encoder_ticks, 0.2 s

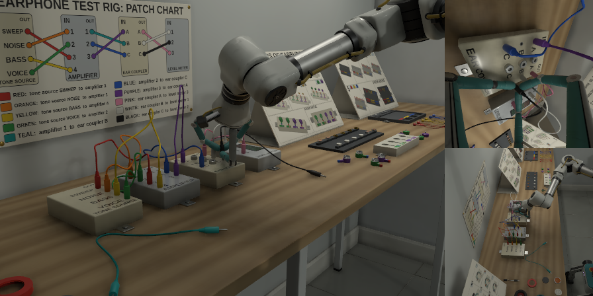R joints 103 43 -115 110 50 -80 114, 723 -265 38, 50 -34 -80, 63 -49 61, 9, tips 0 -14 165, 7 4 165, -9 5 166. Torso joints 258. Base. Camera 66 516 318, 62 -75 -25, -77 -64 0
3217,2538,745,3294,2612,1139,3342,9,0,-14,165,7,4,165,-9,5,166,258,0,0,2048

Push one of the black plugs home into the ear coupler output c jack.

3209,2540,744,3303,2602,1140,3353,0,0,-6,160,-4,-2,160,4,-3,158,257,0,0,2048
